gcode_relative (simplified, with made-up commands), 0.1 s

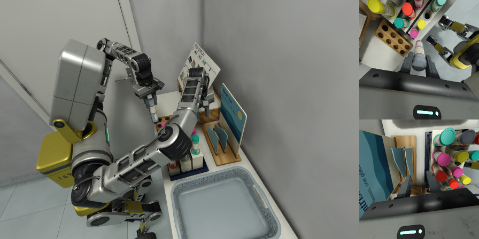R 526 -51 270, 9 -9 -99, -100 -4 -9, 38. L 330 97 312, 0 1 -100, -94 -34 0, 31. Base. Camera 257 -520 791, 23 67 -70, 92 -39 -8

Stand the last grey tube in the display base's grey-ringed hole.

T1 G91 G1 X17.7 Y-0.3 Z-14.0 A1.8 B0.9 C-4.4 S37.9
T2 G91 G1 X-3.9 Y-22.9 Z-3.4 A0.0 B0.3 C1.6 S0.4
